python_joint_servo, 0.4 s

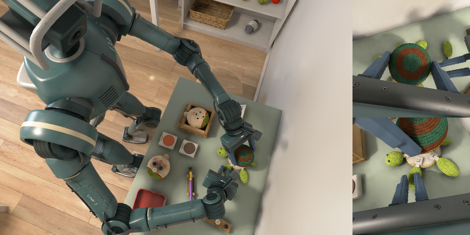R joints 33 35 -30 84 80 -71 126, 537 -166 32, 22 68 -70, 95 -32 -1, 13. L joints 59 2 -62 70 -137 64 13, 591 -106 81, 44 -43 -79, -70 -72 0, 82. Torso joints 355. Base. Camera 385 -348 946, -7 37 -93, 99 17 0
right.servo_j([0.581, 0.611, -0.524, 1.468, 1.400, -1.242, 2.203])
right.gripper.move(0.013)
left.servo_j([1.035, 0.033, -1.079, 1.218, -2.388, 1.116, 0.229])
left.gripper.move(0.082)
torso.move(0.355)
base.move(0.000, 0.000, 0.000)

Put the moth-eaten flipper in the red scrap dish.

right.servo_j([0.606, 0.625, -0.523, 1.501, 1.399, -1.274, 2.237])
left.servo_j([1.039, 0.088, -1.048, 1.244, -2.350, 1.129, 0.182])
left.gripper.move(0.073)
